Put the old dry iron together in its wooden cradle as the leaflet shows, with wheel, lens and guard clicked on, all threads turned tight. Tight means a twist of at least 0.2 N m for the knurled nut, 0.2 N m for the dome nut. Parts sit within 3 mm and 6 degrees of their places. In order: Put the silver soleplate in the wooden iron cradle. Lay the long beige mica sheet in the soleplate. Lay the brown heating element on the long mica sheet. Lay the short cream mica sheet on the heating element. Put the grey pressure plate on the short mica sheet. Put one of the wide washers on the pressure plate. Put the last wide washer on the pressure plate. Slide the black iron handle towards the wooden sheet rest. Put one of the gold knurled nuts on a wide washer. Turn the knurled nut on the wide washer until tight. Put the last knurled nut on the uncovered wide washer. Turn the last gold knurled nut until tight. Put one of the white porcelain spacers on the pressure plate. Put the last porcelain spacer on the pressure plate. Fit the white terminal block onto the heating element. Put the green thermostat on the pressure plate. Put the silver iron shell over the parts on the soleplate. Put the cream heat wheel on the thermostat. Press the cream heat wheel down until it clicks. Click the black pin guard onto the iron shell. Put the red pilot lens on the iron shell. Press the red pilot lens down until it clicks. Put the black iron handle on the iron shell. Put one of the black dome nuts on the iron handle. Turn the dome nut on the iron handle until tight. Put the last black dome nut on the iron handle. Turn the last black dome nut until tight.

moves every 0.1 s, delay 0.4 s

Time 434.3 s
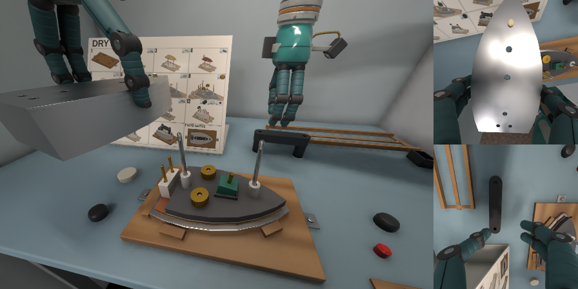C532 R533528325500600500487500401049t500467645i512532647m488533647e592442289 L467511299500600500586500450102t500561646i512442647m488441647e402437265 E492532

L524487493500529500500
L524488492500528500500
L524488493500528500500
L525488493500527500500
L526490492500525500500
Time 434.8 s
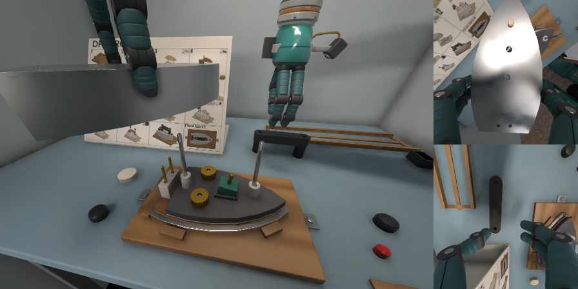C532 R533528325500600500487500401049t500467645i512532647m488533647e592443289 L480505295500600499547499412102t500561646i512442647m488441647e410436270 E492532

L525493492500523500500e520498507
L521500494500520500500e518500506
L517509495500516500500e514505507
L512523496500511499500e510513508
L507538498499506500500e507520509
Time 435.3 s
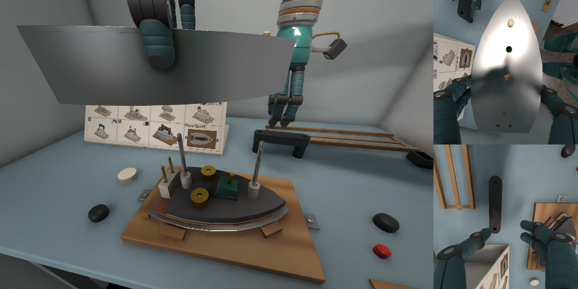C532 R533528325500600500487500401049t500467645i512532647m488533647e592442289 L493500291499600499500499400102t500561646i512442647m488441647e421435274 E492532

L503540499500502500500e505520508
L501539499e502520507
L500530500e501516505
L500516501
L500507500
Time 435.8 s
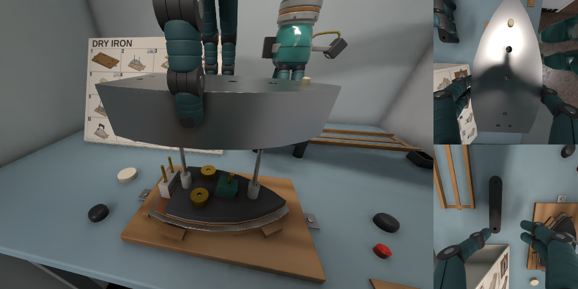C532 R533528325500600500487500401049t500467645i512532647m488533647e592442289 L499514289499600499481498402102t500561646i512442647m488441647e427442278 E492532

hold
hold
hold
L499500499
L499502499500500499500
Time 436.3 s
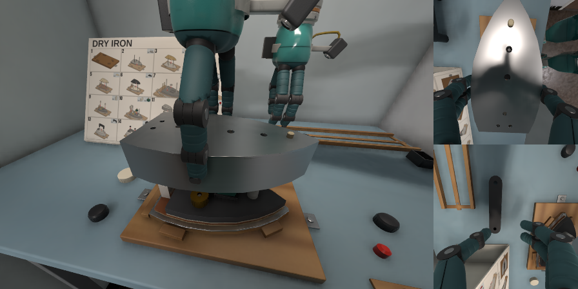C532 R533528325500600500487500401049t500467645i512532647m488533647e592442289 L499523289499600499482499402102t500561646i512442647m488441647e427447280 E492532

L500503499
L500503500
L500503500
L500503500
L500502500
L500502500
L500502500
